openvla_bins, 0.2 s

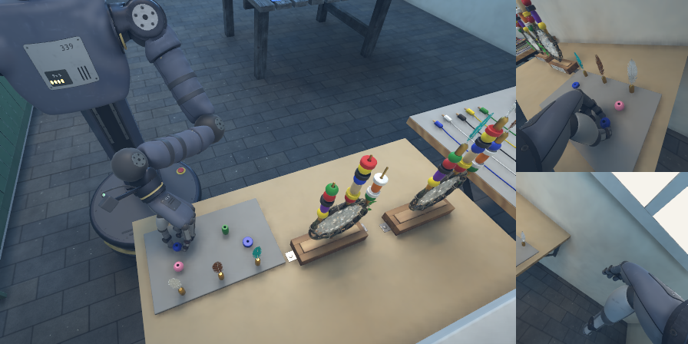R -520 71 354, -2 63 77, 41 71 -57, 96, tips 15 -12 123, 21 106 124, 4 106 125, -13 107 122, -28 104 102. L -196 177 650, -10 85 52, -97 -19 13, 10, tips 15 -29 125, 15 -64 126, 6 -44 74, -10 -40 66, -21 -39 59. Base. Camera 1362, 2 -63 -77

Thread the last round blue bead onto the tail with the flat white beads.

128 128 128 128 128 128 255 128 128 128 128 128 128 128 128 128 128 128 128 128 128 128 128 126 126 128 128 128 0 128 124 126 129 132 126 128 127 126 128 128 126 128 128 127 128 128 128
